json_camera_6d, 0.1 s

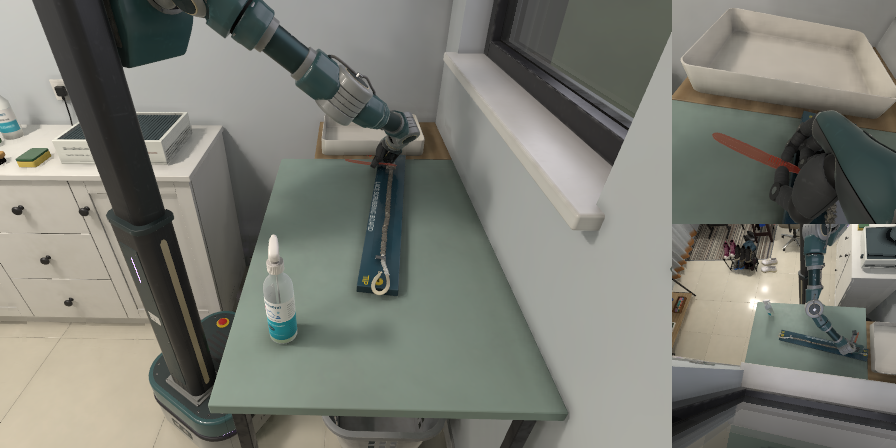R 120 -190 1325, -44 70 56, 26 -50 83, 1, tips 18 35 106, 18 56 109, 6 45 63, -10 43 56, -22 42 51. Base. Camera 638, -1 -81 -58
{"arm": {"position": [0.120, -0.190, 1.325], "rotation": [-0.862, -0.505, -0.037, 0.257, -0.500, 0.827], "gripper": 0.001, "thumb": [0.018, 0.035, 0.106], "index": [0.018, 0.056, 0.109], "middle": [0.006, 0.045, 0.063], "ring": [-0.010, 0.043, 0.056], "little": [-0.022, 0.042, 0.051]}, "base": [0.000, 0.000, 0.000]}

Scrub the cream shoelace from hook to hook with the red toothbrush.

{"arm": {"position": [0.121, -0.188, 1.326], "rotation": [-0.862, -0.506, -0.035, 0.259, -0.498, 0.827], "gripper": 0.000, "thumb": [0.019, 0.048, 0.099], "index": [0.022, 0.042, 0.100], "middle": [0.006, 0.045, 0.063], "ring": [-0.010, 0.044, 0.056], "little": [-0.021, 0.041, 0.051]}, "base": [0.000, 0.000, 0.000]}
